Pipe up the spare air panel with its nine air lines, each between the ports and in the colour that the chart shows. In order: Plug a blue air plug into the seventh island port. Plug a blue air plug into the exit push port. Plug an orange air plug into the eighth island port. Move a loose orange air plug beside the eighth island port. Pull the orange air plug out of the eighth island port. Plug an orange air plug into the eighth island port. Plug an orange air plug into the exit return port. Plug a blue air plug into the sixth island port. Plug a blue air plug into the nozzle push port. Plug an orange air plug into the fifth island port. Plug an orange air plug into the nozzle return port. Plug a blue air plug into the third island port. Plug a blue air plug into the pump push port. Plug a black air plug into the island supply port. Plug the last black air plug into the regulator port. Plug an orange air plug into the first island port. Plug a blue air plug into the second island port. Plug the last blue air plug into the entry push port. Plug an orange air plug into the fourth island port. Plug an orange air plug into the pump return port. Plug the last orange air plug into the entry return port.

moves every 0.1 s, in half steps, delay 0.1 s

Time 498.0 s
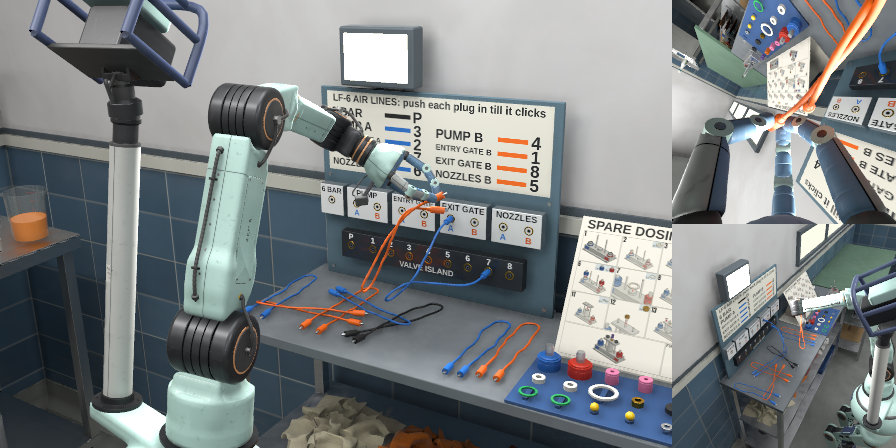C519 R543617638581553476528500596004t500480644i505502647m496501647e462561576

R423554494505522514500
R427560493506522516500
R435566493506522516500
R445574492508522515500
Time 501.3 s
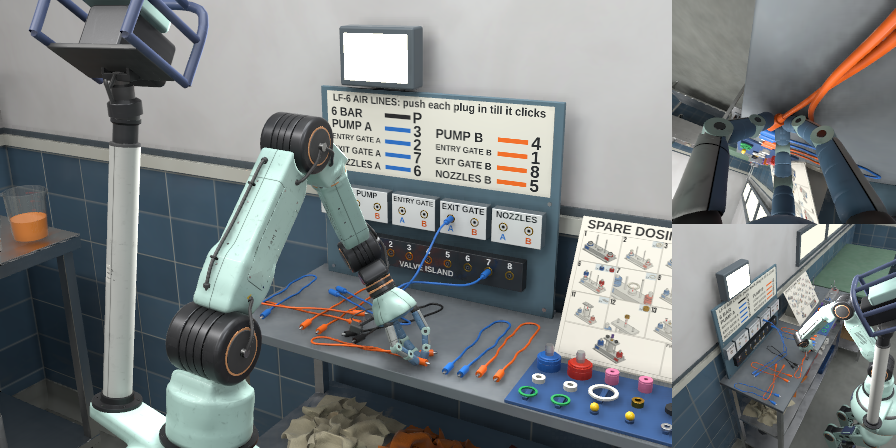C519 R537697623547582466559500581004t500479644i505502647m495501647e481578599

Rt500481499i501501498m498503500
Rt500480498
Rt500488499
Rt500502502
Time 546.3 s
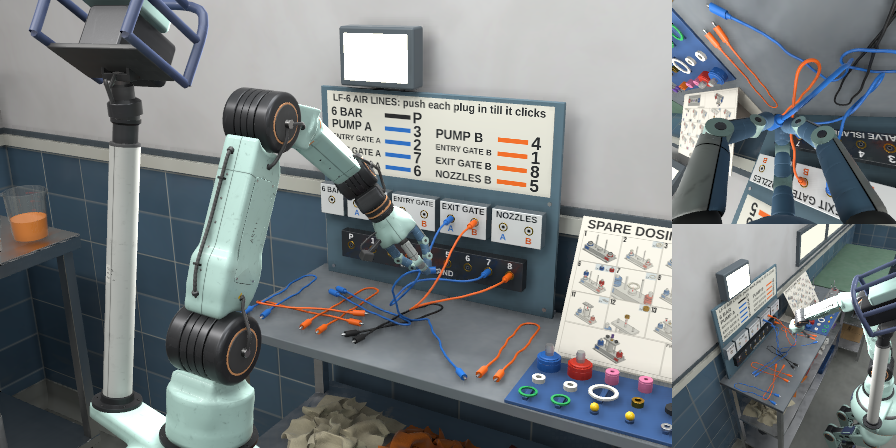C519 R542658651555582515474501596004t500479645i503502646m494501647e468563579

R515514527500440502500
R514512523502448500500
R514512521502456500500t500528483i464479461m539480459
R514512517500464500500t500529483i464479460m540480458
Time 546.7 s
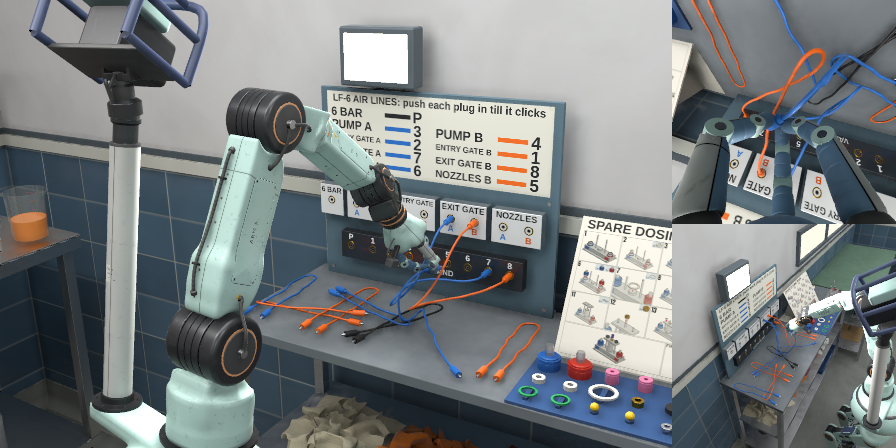C519 R544661657545582535438500579004t500479645i503502646m494501647e471564578

R514512517500466500500t500524487i468481468m535482466
R514512519500468500500t500521489i471483473m533484471
R519516526500468500500
R526522536500468500500t500522489
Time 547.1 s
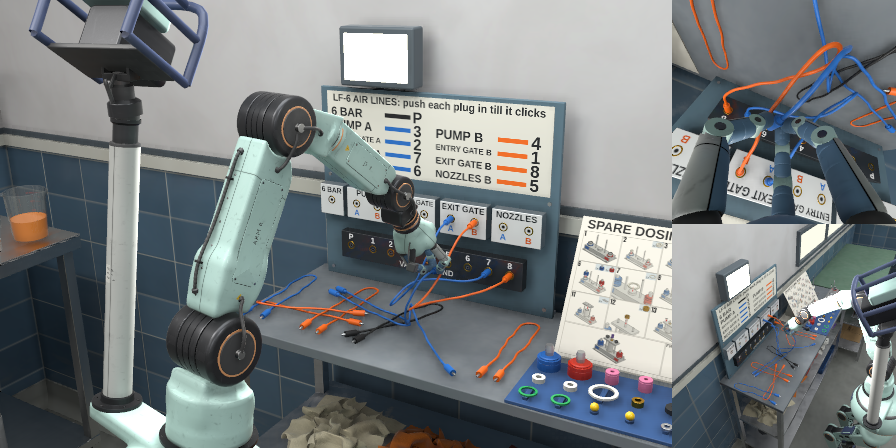C519 R548664662535582545421500562005t500479645i503502646m494501647e476567581

R538534556500478500500
R548544574500490500500
R550544579t500524487i469482470m534483468
R548534572t500527485i466480465m537481463
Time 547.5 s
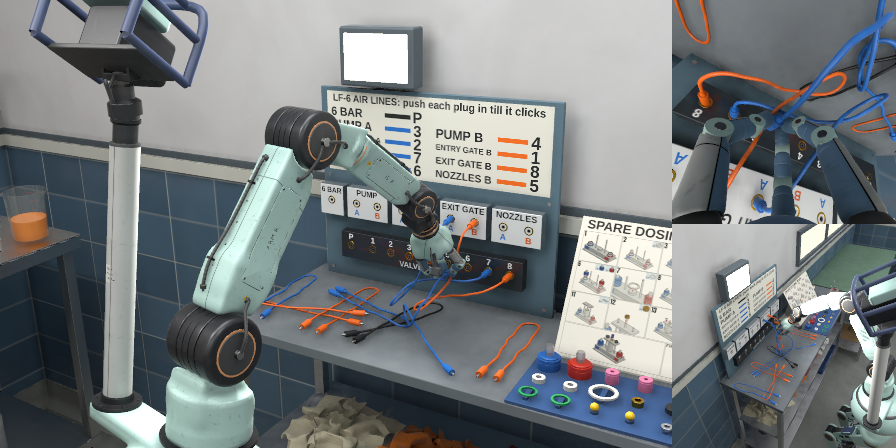C519 R556671674530583548415500553005t500479645i503502646m494501647e484574589

R533520551t500530482i464479460m540480458
R519510530t500529483i464479461m539480459
R510504515t500526486i467481467m537481465
Rt500522489i471483473m533484471
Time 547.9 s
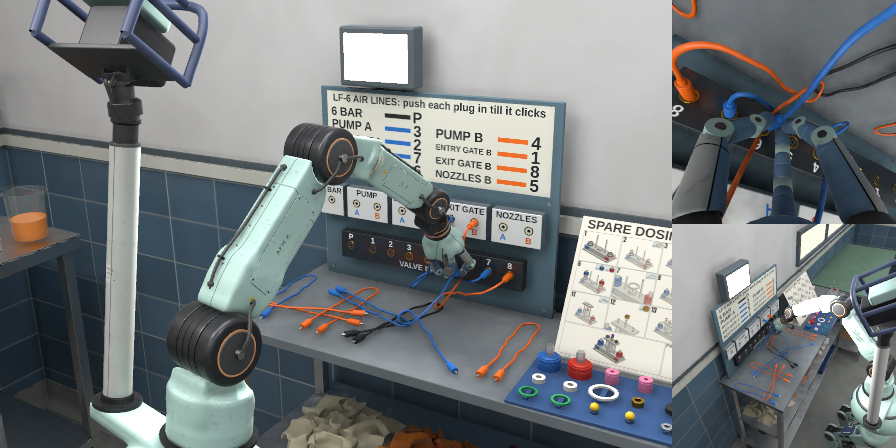C519 R562675684530583548415500553004t500479645i503502646m494501647e491584598

hold
hold
hold
hold
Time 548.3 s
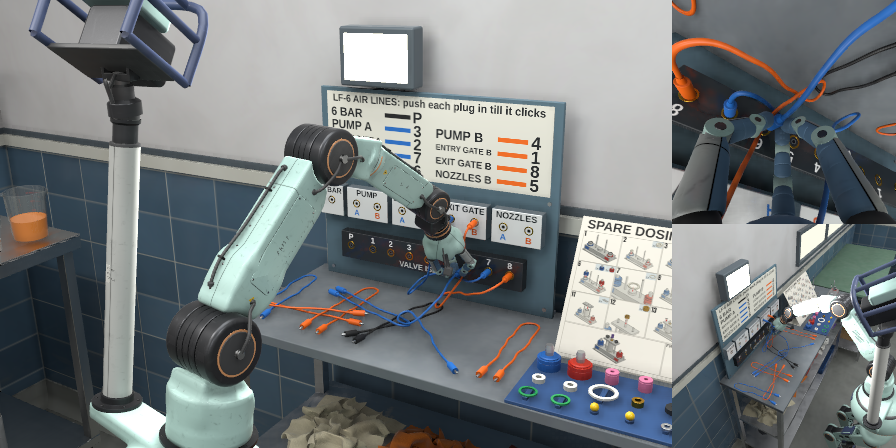C519 R562675684530582548415500553005t500479645i503502646m494501647e491584598

hold
hold
hold
hold
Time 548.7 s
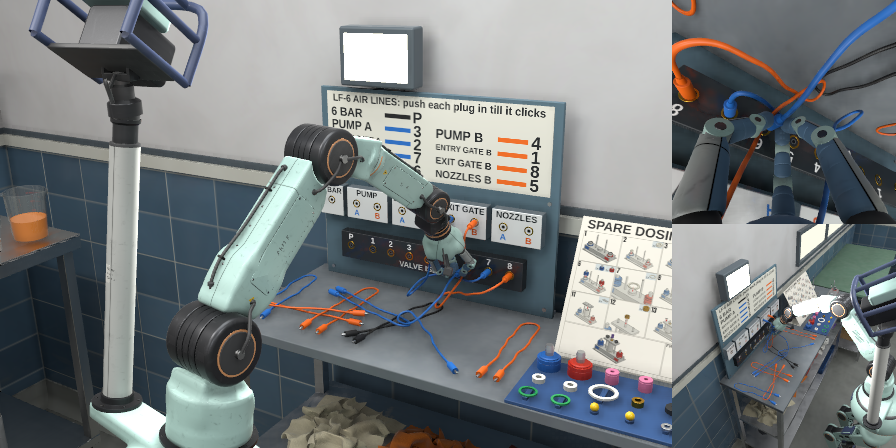C519 R562675684530582548415500553005t500479645i503502646m494501647e491584598

hold
hold
hold
hold
R506502503498492500500
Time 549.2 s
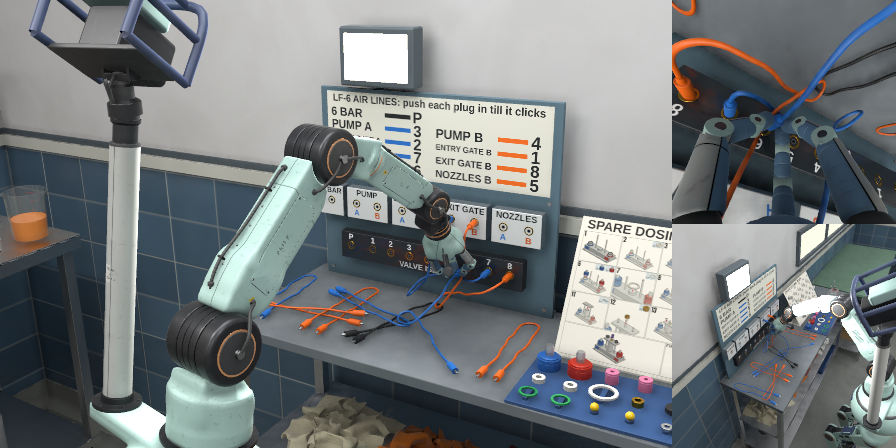C519 R562675684530582548415500553005t500479645i503502646m494501647e491584598

R513502509498486502500
R515502511498490502500
R511502511t500525486i467481468m536482466
R507502511t500528484i465479463m539480461
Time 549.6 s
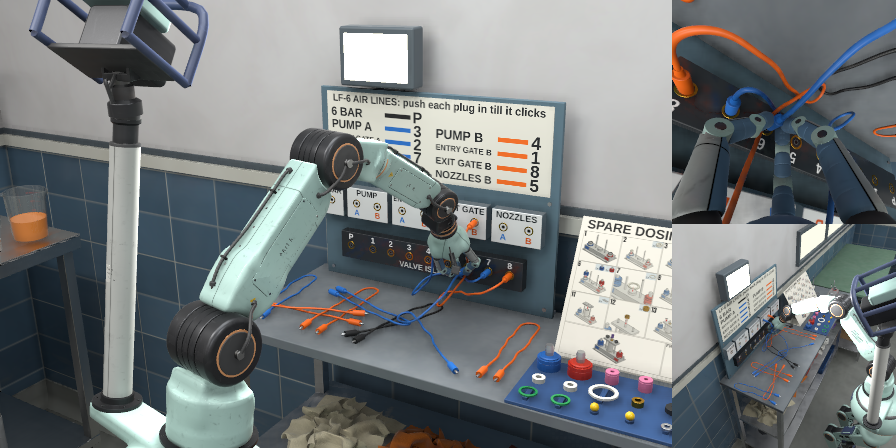C519 R565675685526583549412500548005t500479645i503502646m494501647e493586599

R505502514t500531481i462478457m541479455
R507502511
R507502511
hold
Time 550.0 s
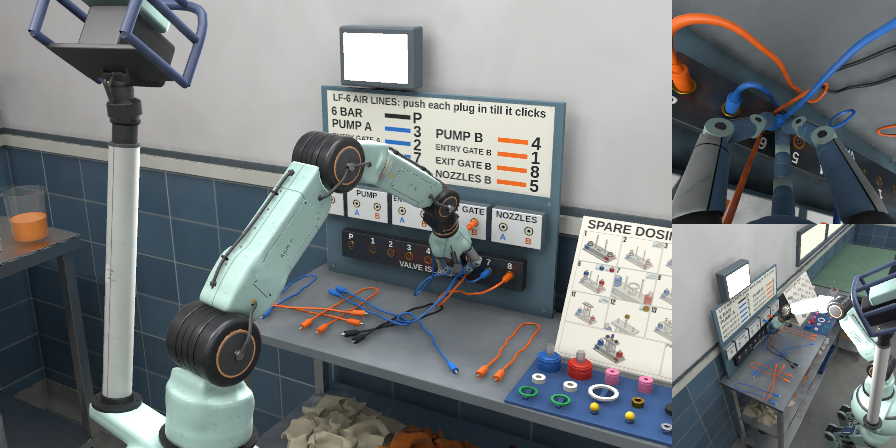C519 R565675687526583549412500548004t500480644i503503646m494501647e494587600

R505504510
hold
hold
hold
R507502509500496500500
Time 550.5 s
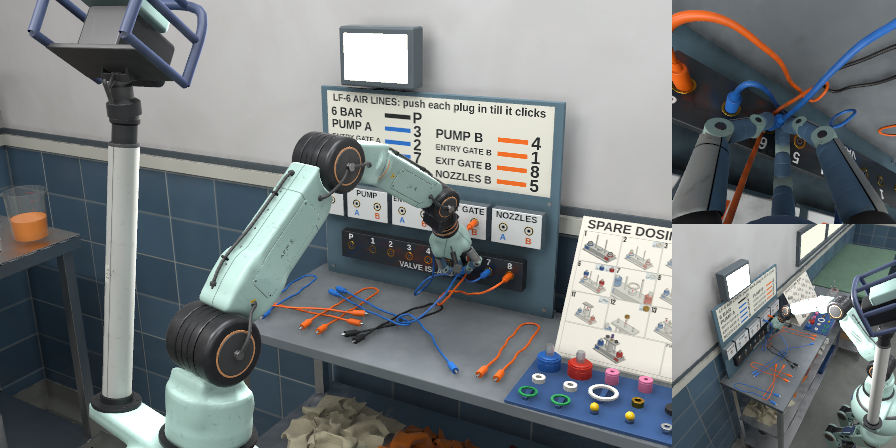C519 R566675687527583549412500548004t500480644i503503646m494501647e495588600

R509502511500494500500
R509504513
R509504513
R507502513
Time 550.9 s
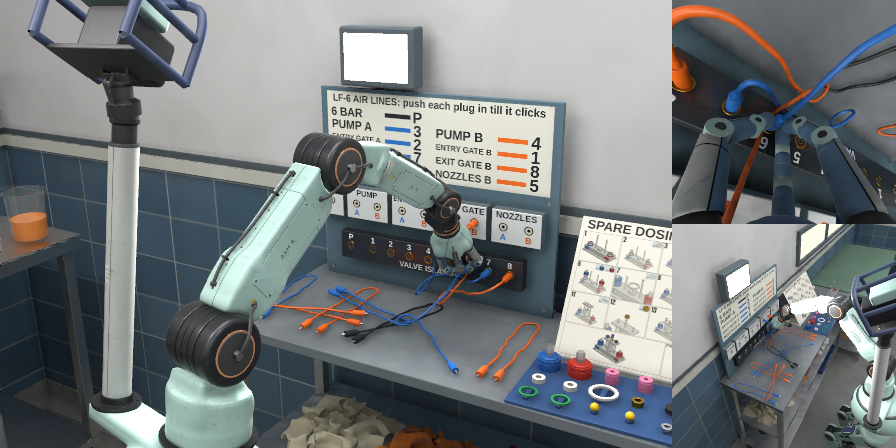C519 R566675688526583550411500546004t500480644i503503646m494501647e495588600

R508502515
hold
hold
R505502510
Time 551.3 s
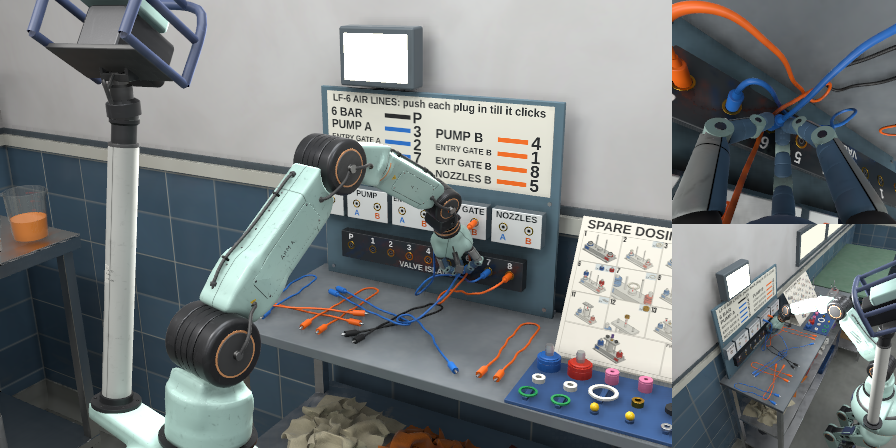C519 R566675688526582551412499547004t500480644i503503646m494501647e495589601

R502502504
R500502502
R500502500
hold
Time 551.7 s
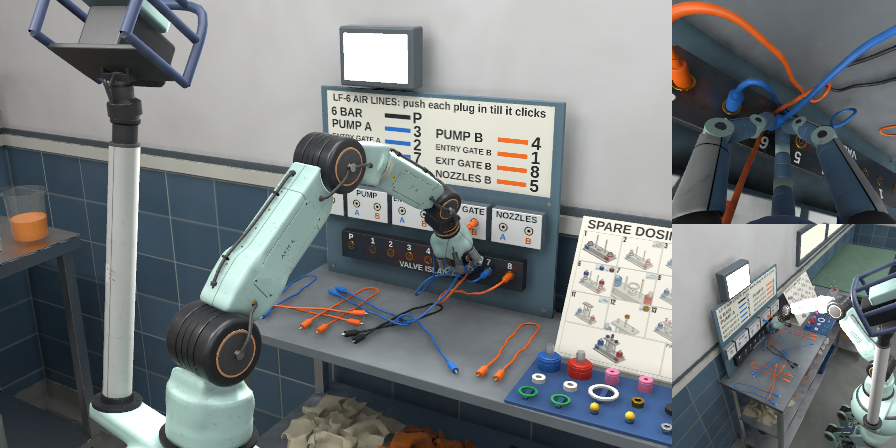C519 R566675688526582551411500546004t500480644i503503646m494501647e495588600

hold
Rt500495499i492494493m512495492
Rt500481499i502500499m499503499
hold
Rt500483499
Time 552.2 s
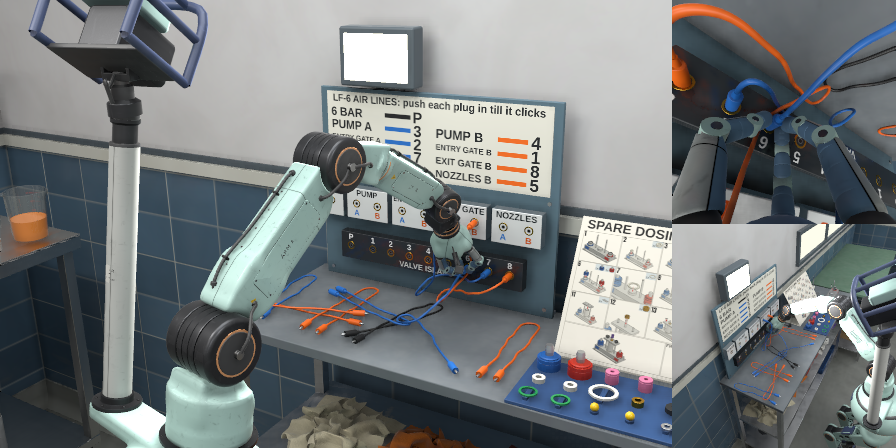C519 R566675688526582551411500546012t500470643i505502646m492501647e495588600

Rt500498502
R500502502t500506503
hold
hold
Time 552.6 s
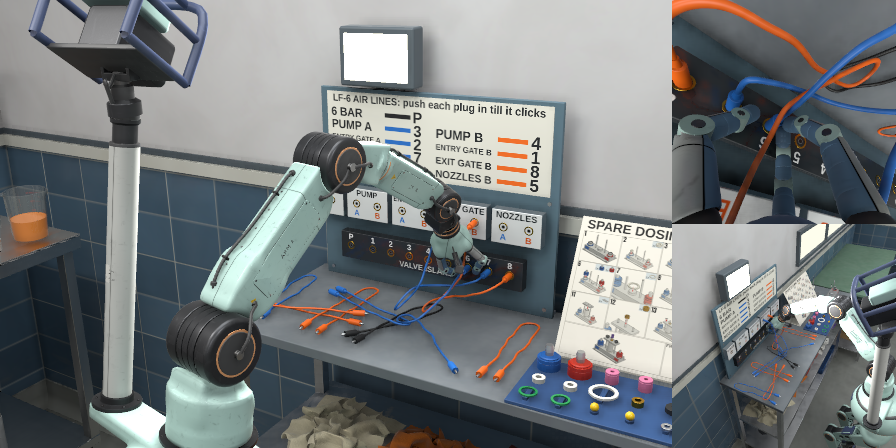C519 R566675688526582550411500546018t500465646i506504646m492504647e495588600

hold
hold
hold
hold
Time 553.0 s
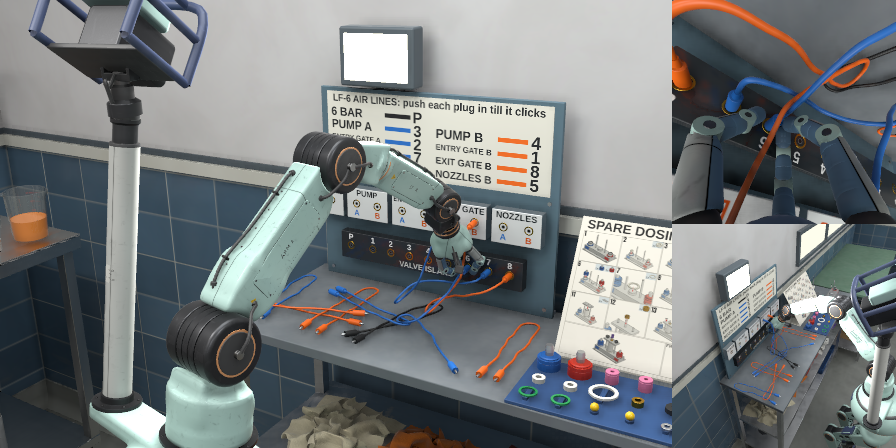C519 R566675687526582550411500546016t500468646i506504646m492504647e495588600

hold
hold
hold
hold
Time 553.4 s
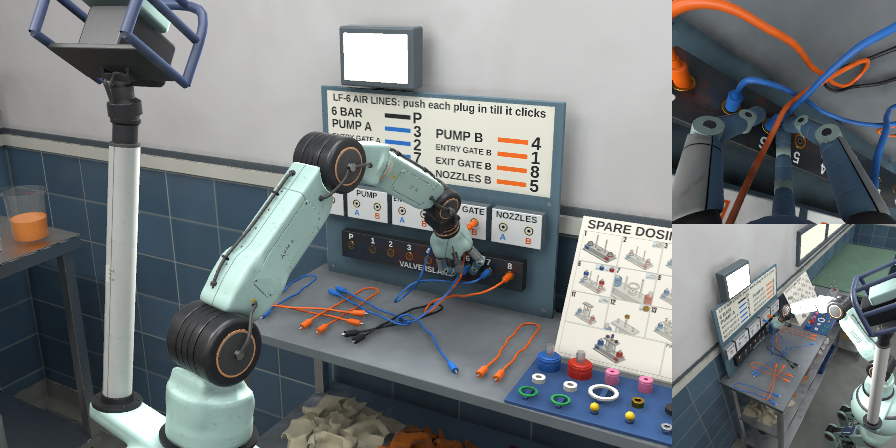C519 R566675688526582550411500546016t500468646i506504646m492504647e495588600

hold
hold
hold
hold
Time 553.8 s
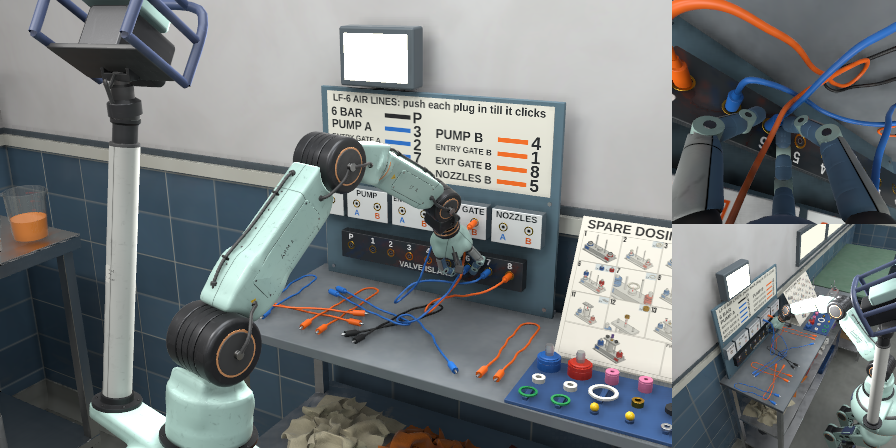C519 R566675688526582550411500546016t500468646i506504646m492504647e495588600

hold
hold
R495490492
R488478479
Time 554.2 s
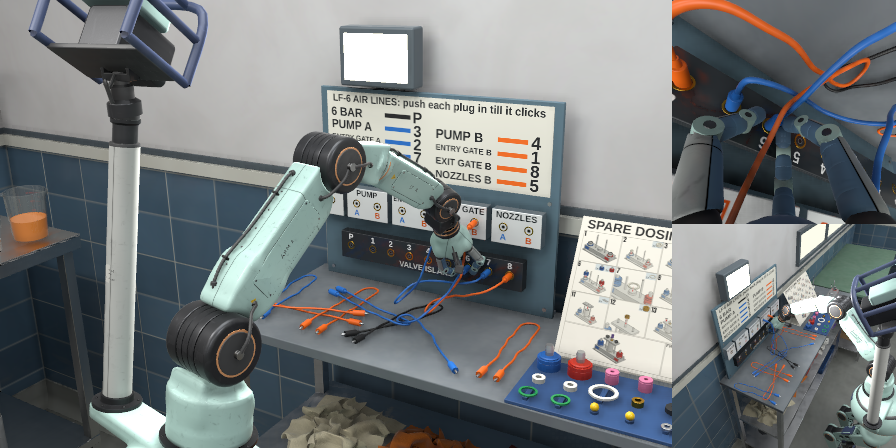C519 R566675687526582550411500546016t500468646i506504646m492504647e494587600

R480458462
R475444450
R474434442
R476432442
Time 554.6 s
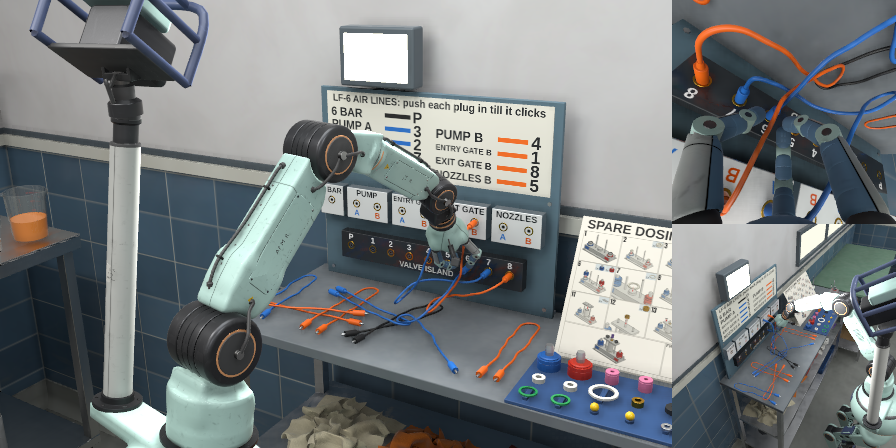C519 R561665679526583550411500546016t500468646i506503646m492504647e488577591

R476432446
R475432450
R474450444500510500500
R474470438500520500500
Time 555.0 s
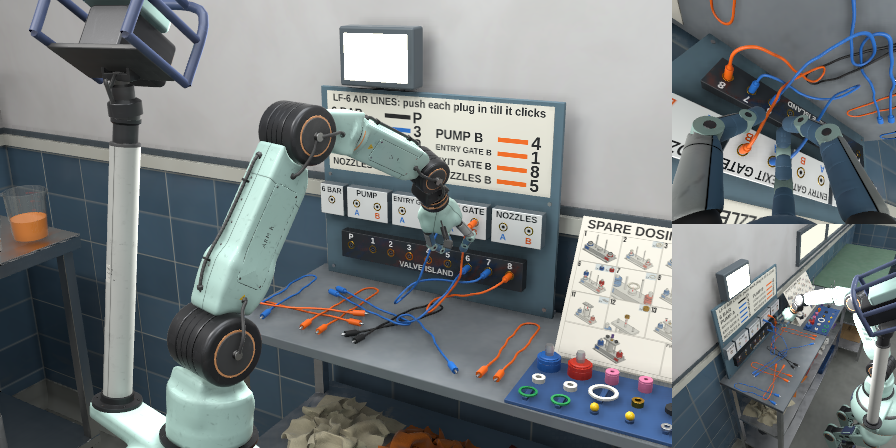C519 R556651667526583550412500547016t500468646i506503646m492504647e478567580

R481488448500532502500
R488498461500544502500
R491502471500546500500
R493502475502544500500
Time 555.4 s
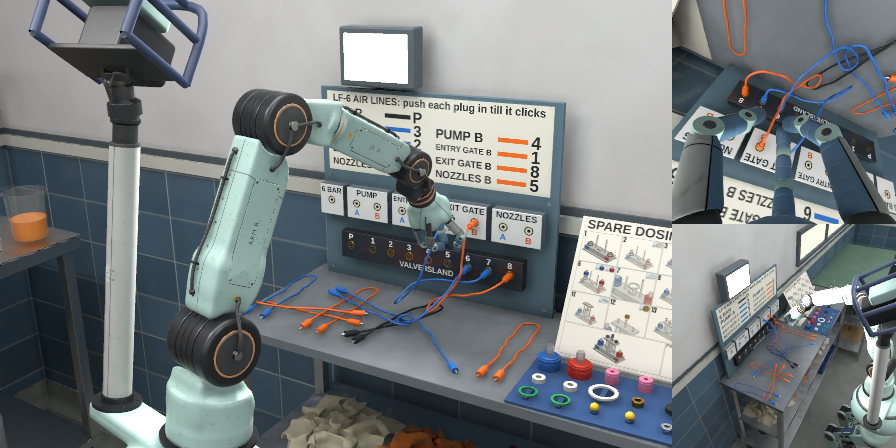C519 R552648656538582542427499569016t500468646i506503646m492504647e470563575

R496502480502536500500
R499502486500528502500
R501500492500516502500
R502500498500506500500
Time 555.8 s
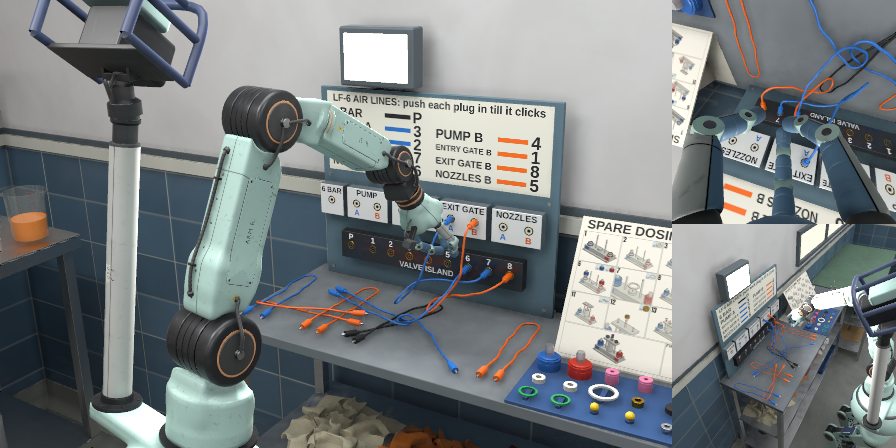C519 R552649652546582533444498583016t500468646i506503646m492504647e469562574

R500500500
hold
R500502498
R499510486
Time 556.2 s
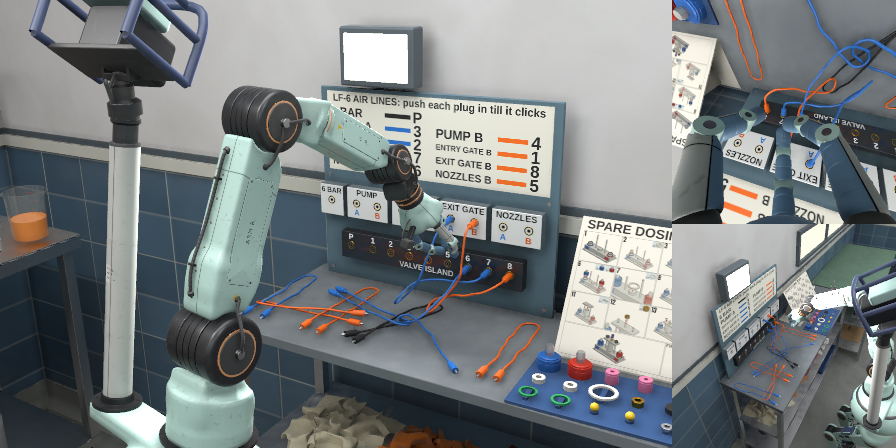C519 R552649651547582532447498585016t500468646i506503646m492504647e469562574

R497520472500504502500
R498532458501518508500
R501542450500534516500
R503544453498550522500
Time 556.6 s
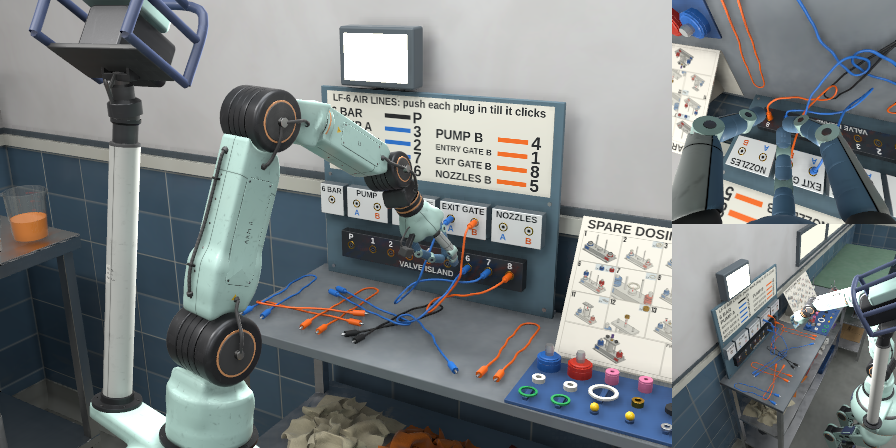C519 R551653646547583529452496587016t500468646i506503646m492504647e468562573

R506540461496562524500
R508536465496570521500
R509532467496572517500
R507532467493572513500
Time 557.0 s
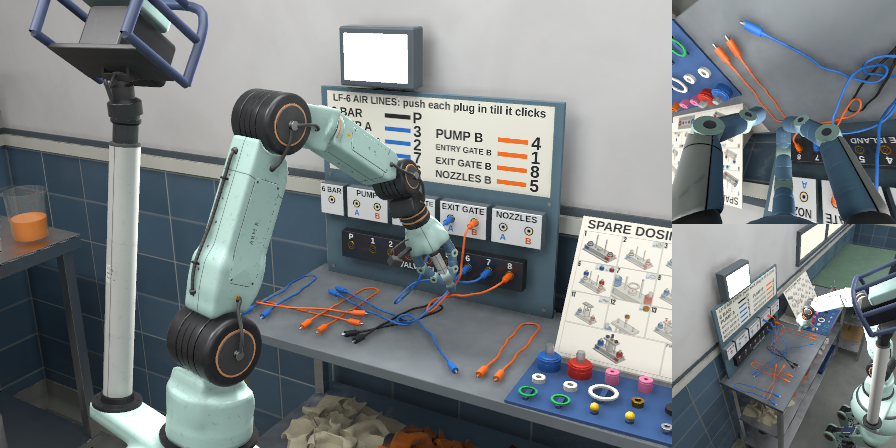C519 R552662636541591509494493600016t500468646i506503646m492504647e473564577

R507534467493574509500
R507534469490574503500
R507536467488576499500
R505538467487572493500
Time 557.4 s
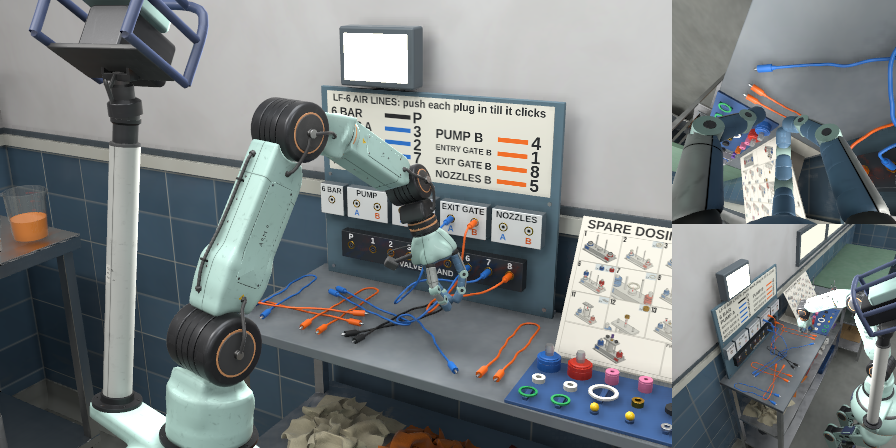C519 R553669628532593483548499588016t500468646i506503646m492504647e480570585

R505540467487572489500
R505544467484570484500
R505550469484566482500
R504560476486554481500
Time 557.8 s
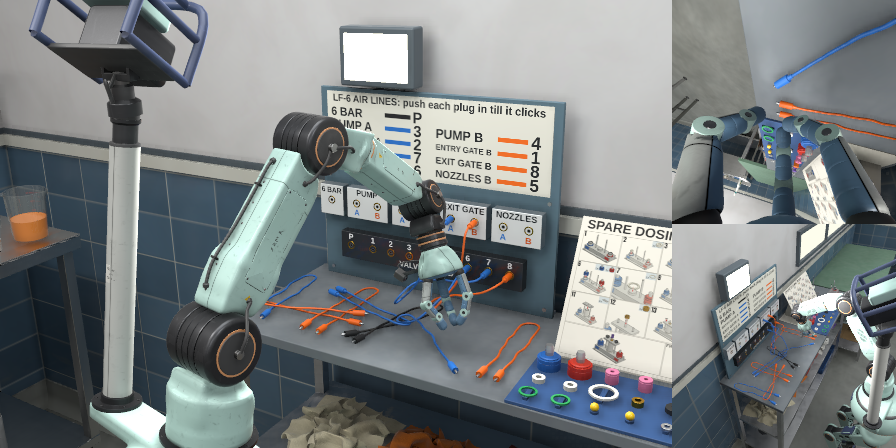C519 R554677620523588459586501551016t500468646i506503646m492504647e488578593

R502564484488540485500
R499554492493522491500
R500536500
R498516500500500500500
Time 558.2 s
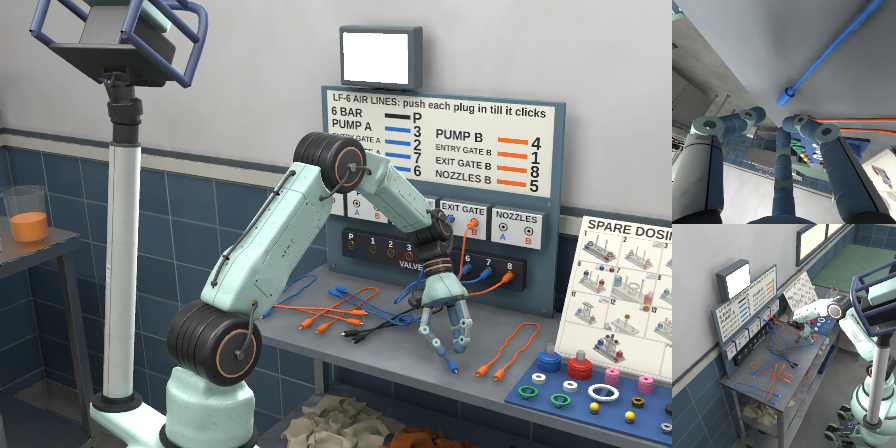C519 R555691616517582445597495522016t500468646i506503646m492504647e496589601

R500504500
hold
hold
R501502508
R499506514
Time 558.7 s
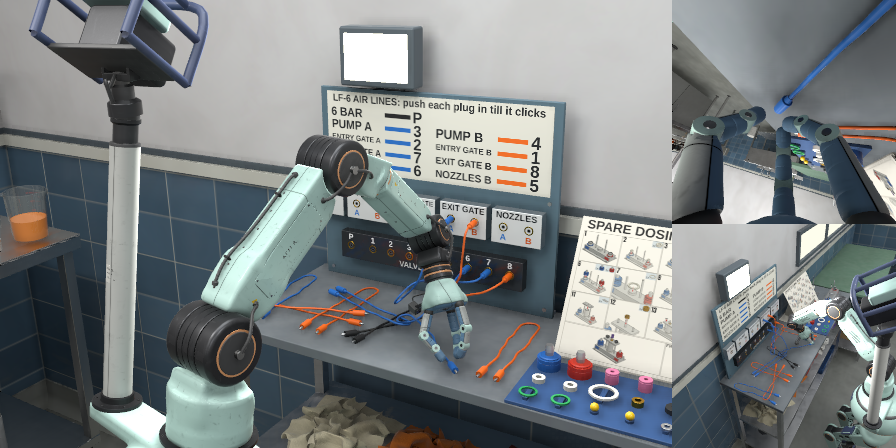C519 R555692616517582445597495522016t500468646i506503646m492504647e496589601

R499512510
R500516504
R500518500
R500518500
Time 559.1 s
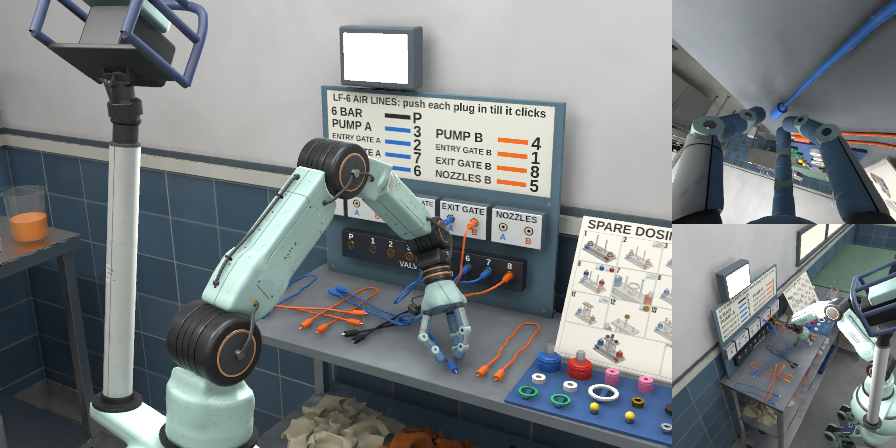C519 R555695618517582445597495522016t500468646i506503646m492504647e497592603

R498520498
R498522498
hold
R500510500t500500501
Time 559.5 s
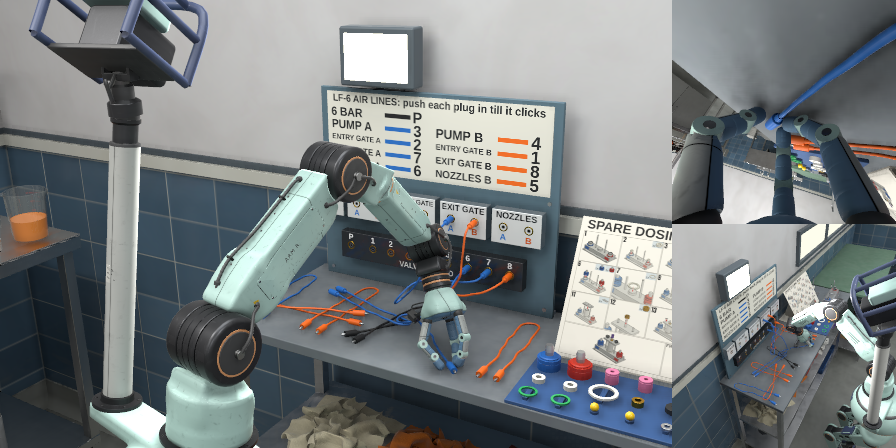C519 R554698618517582445597495522015t500468646i506503646m492504647e497593604

Rt500500502
hold
Rt500499503
hold
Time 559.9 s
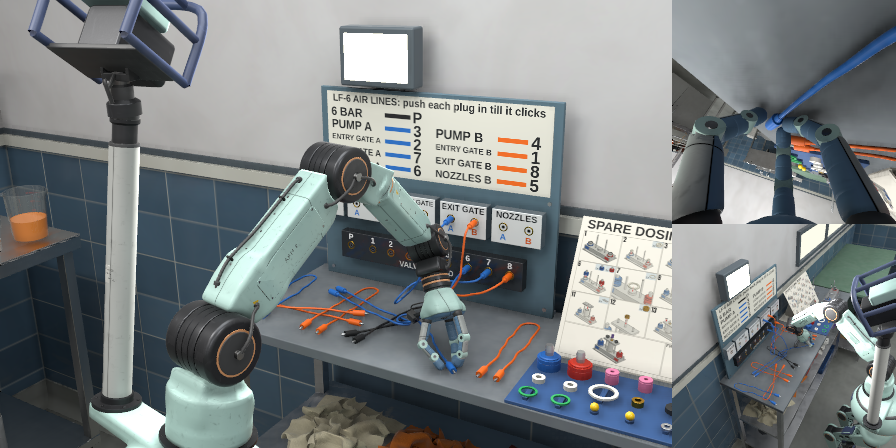C519 R554698618516582445597496522014t500470646i506503645m492504647e497593604

Rt500497502
Rt500495501
Rt500507499i498499501m505498500
hold
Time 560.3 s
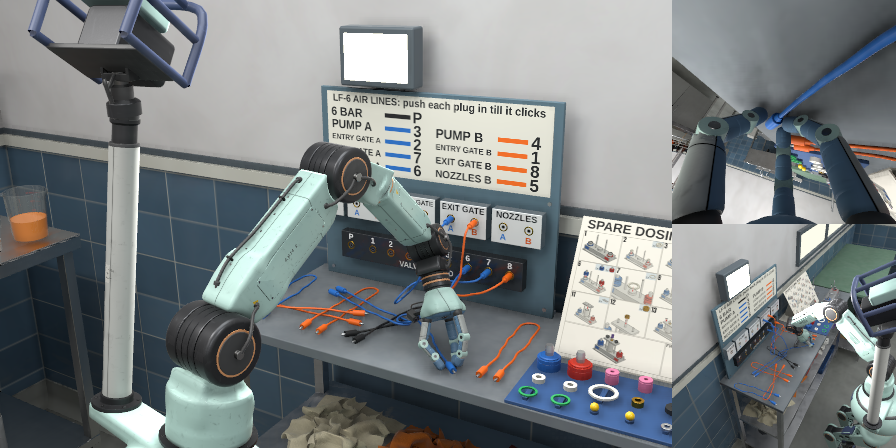C519 R554698618516582445597496522014t500470647i506503645m492504647e498594604

Rt500506500
Rt500506500
Rt500506500
hold
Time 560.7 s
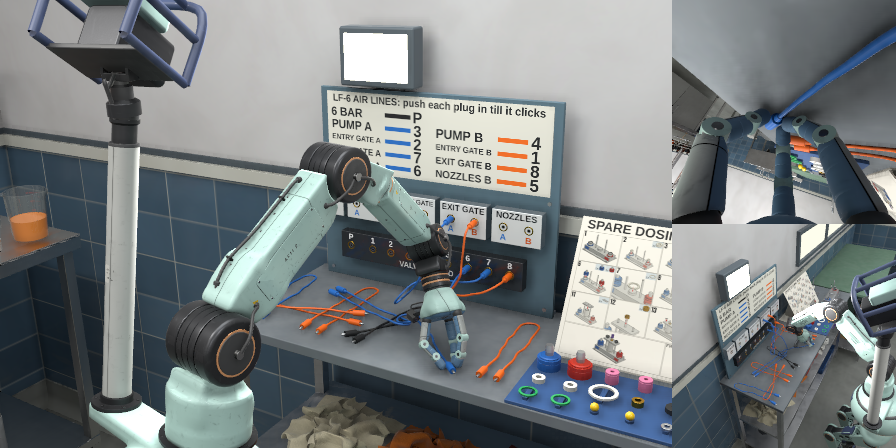C519 R554698618516582445597496522010t500474647i505503647m492503649e497593604

Rt500507497i492496495m512494493
Rt500520491i477486482m528485479
Rt500531482i465480464m539479461
Rt500533479i462479458m541478454
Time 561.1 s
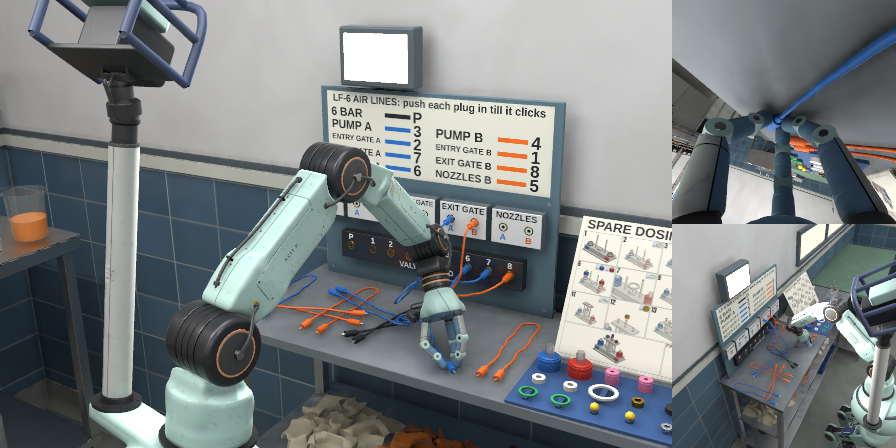C519 R554698618516582445597496522006t500478646i504502646m494501648e497593604

Rm541479455
Rt500531481
hold
R502498500500500500500
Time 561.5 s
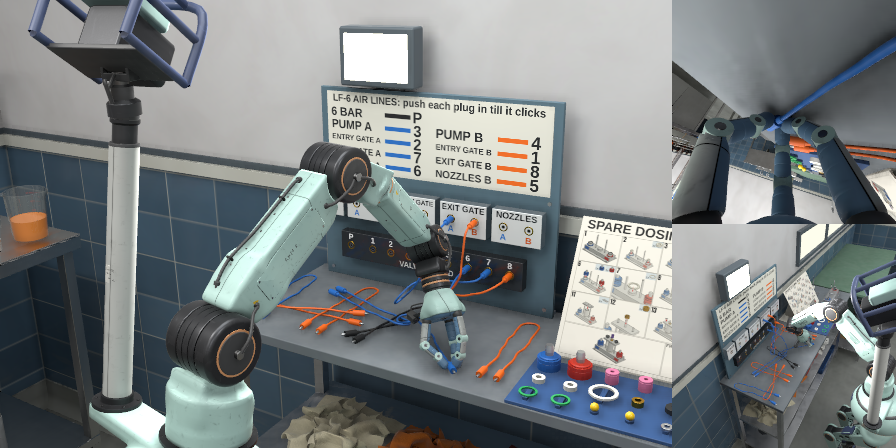C519 R554698618517582445597495522004t500479645i503502646m494501647e497593604

R502480500
R500450502500492500500t500528484i465479463m539480459
R494422505498476502500t500523488i470482471m534482468
R493408507498458502500t500521489i472483474m533483471
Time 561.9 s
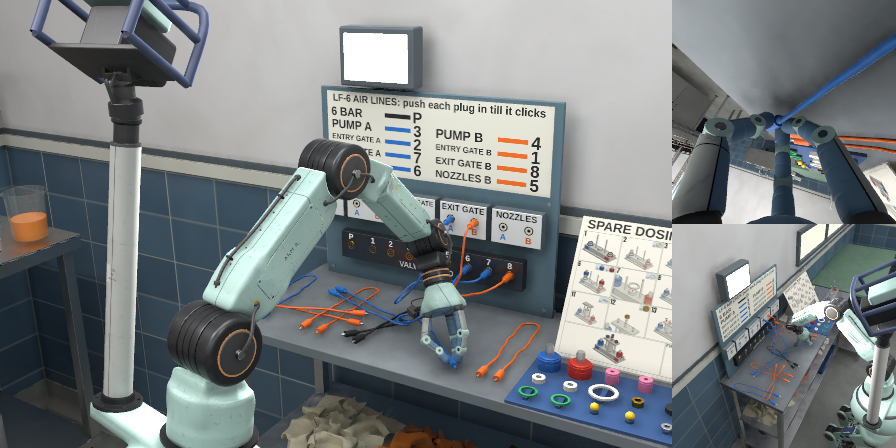C519 R554691618519582446596496527004t500479645i503502646m494501647e494587601

R495402509498446502500
R497406512496438502500t500522489
R500418516496432502500i471483474
R504428524498428502500t500524488i470482471m534483468
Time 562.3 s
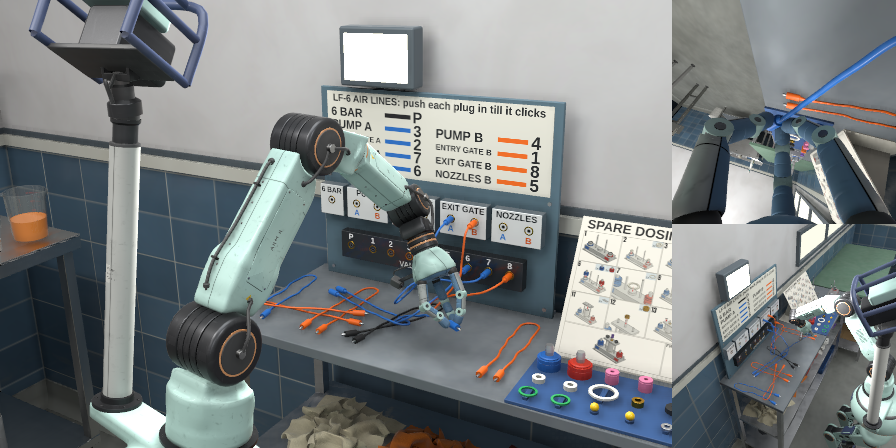C519 R554671621538581456577498564005t500479645i503502646m494501647e481573591

R509436527498428502500
R511442531498426502500t500523488i470483472m534483469
R513448531498428502500t500525487i468481469m536482466
R515454529500428502500t500524487i470482471m534483468
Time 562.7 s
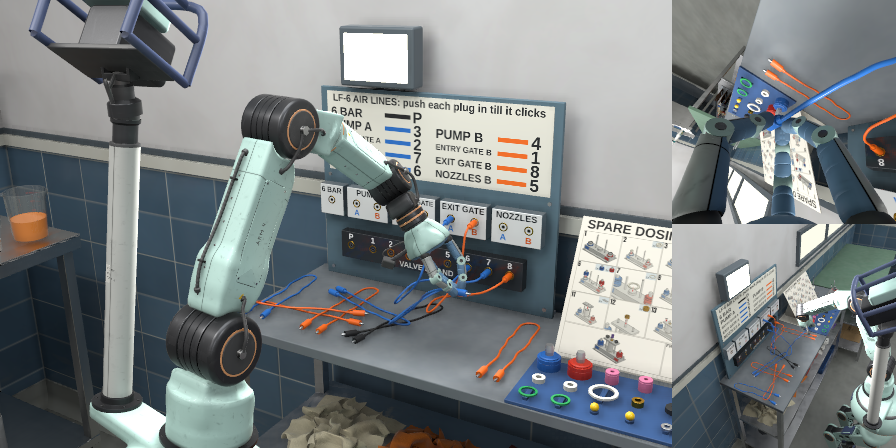C519 R556657628555582482532500595005t500479645i503502646m494501647e472565580

R517460526500432502500t500523488i470483472m534483469
R517468526500436500500i470482471m534483468
R517476526500440500500i470482472m534483469
R516482522500444500500t500522489i471483474m533484471
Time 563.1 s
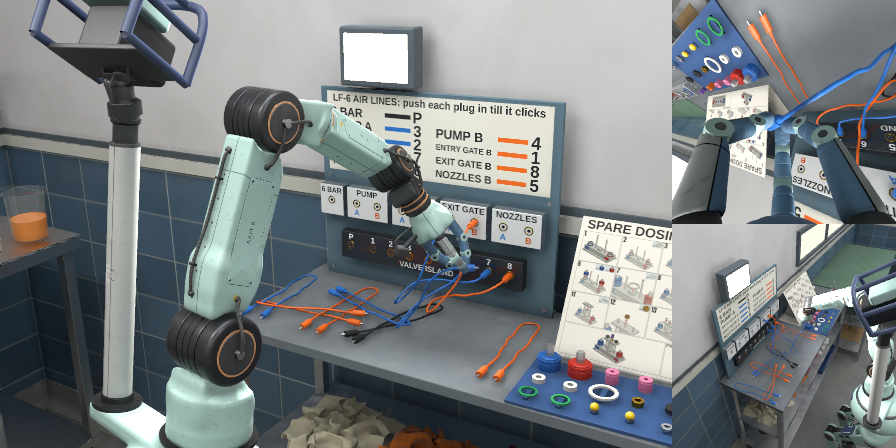C519 R559650633557582506488500599005t500479645i503502646m494501647e469562574

R514486521500450500500
R512490521500454500500
R510490521500456500500
R510492521500456500500
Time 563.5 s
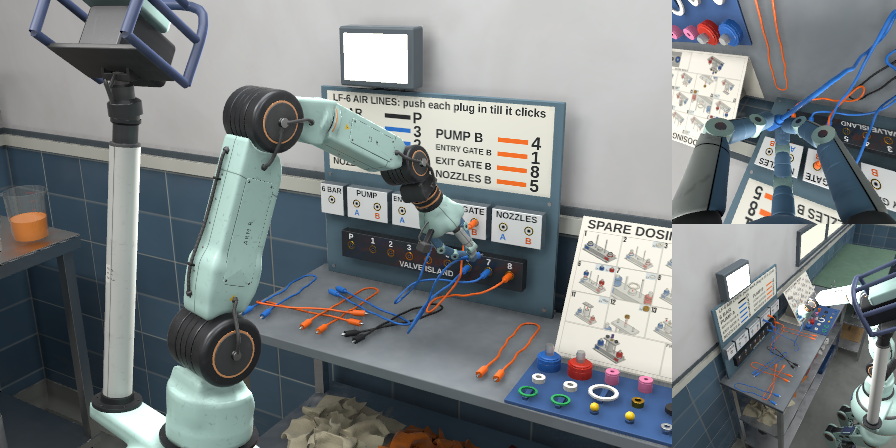C519 R562647639550582527452500588005t500479645i504502646m494501647e470562572

R510492523498454500500
R515492533498452500500
R523492546500448500500
R536496561502458500500
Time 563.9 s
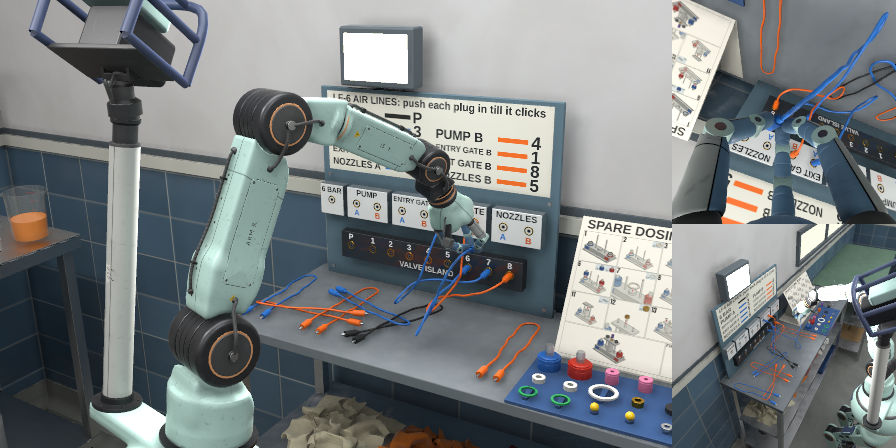C519 R565645647536583543423501563005t500479645i504502646m494501647e477565575

R548504579502476500500t500525486i468481468m536482465
R553510587500490500500t500524487i470482471m534483468
R553512585t500527485i467480466m537481463
R543510566t500530483i464479461m540480458
